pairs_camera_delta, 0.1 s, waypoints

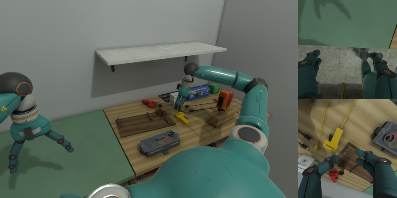R 181 40 922, -12 80 59, -51 46 -72, 43, tips 0 -31 145, 12 30 146, -12 29 147. L -324 177 491, -2 88 48, 89 -21 41, 126, tips 0 75 145, 12 -74 147, -12 -74 147. Base. Camera 617, 2 -88 -48

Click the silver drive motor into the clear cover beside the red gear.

R: position x=-51 y=-11 z=+58 rotation rx=-3.2 ry=-4.2 rz=-5.5 grip=+1 thumb thumb_x=+0 thumb_y=+0 thumb_z=+0 index index_x=+0 index_y=+0 index_z=+0 middle middle_x=+0 middle_y=+1 middle_z=+0 | L: position x=+0 y=+0 z=+0 rotation rx=+0.0 ry=+0.0 rz=-0.1 | base forward=+0 left=+0 turn_left=+0.0
